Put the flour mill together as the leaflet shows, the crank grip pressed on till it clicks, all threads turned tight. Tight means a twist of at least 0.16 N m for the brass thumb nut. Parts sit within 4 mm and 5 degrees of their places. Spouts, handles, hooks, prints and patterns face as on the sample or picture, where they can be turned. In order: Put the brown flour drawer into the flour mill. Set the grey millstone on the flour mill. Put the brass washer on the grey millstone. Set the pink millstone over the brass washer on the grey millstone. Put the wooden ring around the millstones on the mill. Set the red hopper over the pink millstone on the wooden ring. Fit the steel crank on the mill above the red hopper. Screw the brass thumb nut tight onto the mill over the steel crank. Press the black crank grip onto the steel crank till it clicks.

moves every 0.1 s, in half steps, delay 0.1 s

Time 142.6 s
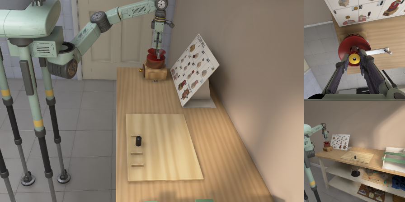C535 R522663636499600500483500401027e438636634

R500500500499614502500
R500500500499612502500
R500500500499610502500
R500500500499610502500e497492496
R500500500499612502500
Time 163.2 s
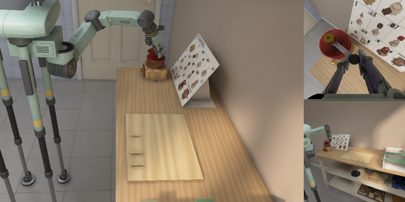C535 R523664611535586537569503428023e430636638

R502494501
R502492501
hold
hold
hold
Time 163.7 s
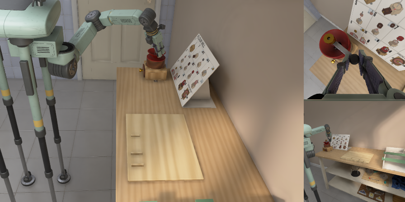C535 R524663612533588535569502428023e431636637

R500500500500500500500
hold
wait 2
R498500499500500500518
hold
R500500500
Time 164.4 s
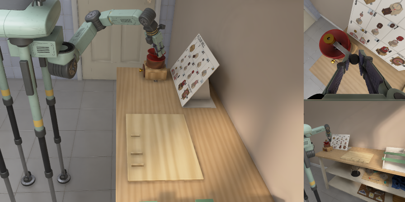C535 R524663612533588534569502428023e431636638

hold
hold
hold
R498494499
R494482494502500501500
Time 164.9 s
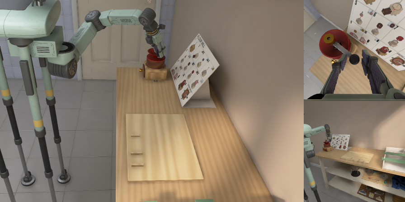C535 R524663612533588534569502428041e431636637

R488462489
R481442481
R475430478
R474424477
R477434479
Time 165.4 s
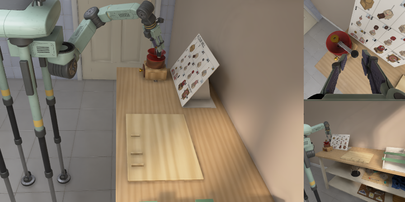C535 R520652608533588535569502428041e430629635

R483450484
R491470491
R497486496
hold
hold
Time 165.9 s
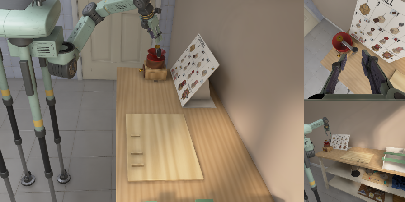C535 R516640605533588535569502428041e429623632

hold
hold
hold
hold
hold
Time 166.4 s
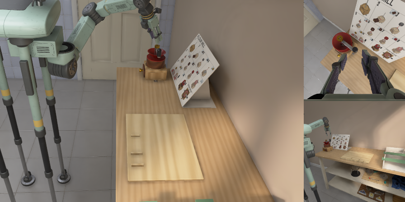C535 R516640604533588535569503428041e429623631

hold
hold
hold
hold
hold
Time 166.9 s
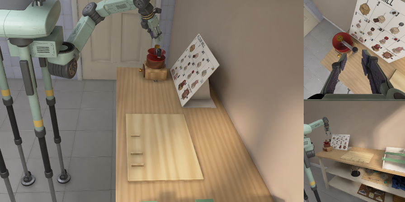C535 R516640604533588535569503428041e429623631

done
